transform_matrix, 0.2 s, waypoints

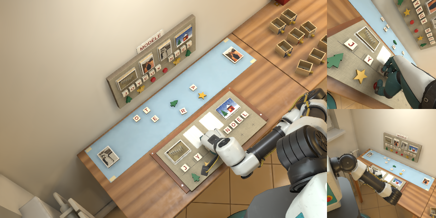R 160 -402 21, -21 -4 -98, 47 -88 -7, 15, tips 17 25 107, 17 68 107, 6 43 74, -10 40 66, -22 39 59. Base. Camera 342 76 1298, -2 -48 -88, -98 20 -8
matrix: 0.858 0.467 -0.213 0.160 0.471 -0.881 -0.035 -0.402 -0.204 -0.070 -0.976 0.021; gripper: 0.015; thumb: 0.017 0.025 0.107; index: 0.017 0.068 0.107; middle: 0.006 0.043 0.074; ring: -0.010 0.040 0.066; little: -0.022 0.039 0.059
base: 0.000 0.000 0.000

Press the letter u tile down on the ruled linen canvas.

matrix: 0.858 0.467 -0.214 0.159 0.473 -0.881 -0.026 -0.401 -0.201 -0.079 -0.976 0.013; gripper: 0.016; ring: -0.010 0.040 0.065; little: -0.022 0.040 0.059
